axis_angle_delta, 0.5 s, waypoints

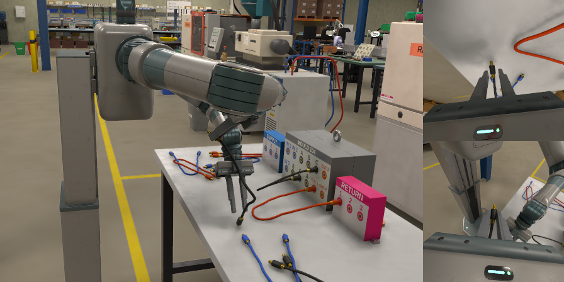R 305 -216 1178, -39 66 -65, 86 51 0, 17. L 401 -208 911, -3 -57 -82, 100 -5 0, 29. Base. Camera -98 -1466 1544, 29 92 -28, 96 -29 3

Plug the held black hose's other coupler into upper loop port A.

right position: 0.1 -0.1 0.0; gripper: 0.0
left position: -0.5 -2.0 -2.8; rotation: -0.30 -0.01 0.95 3.3
base: 0.0 0.0 0.0
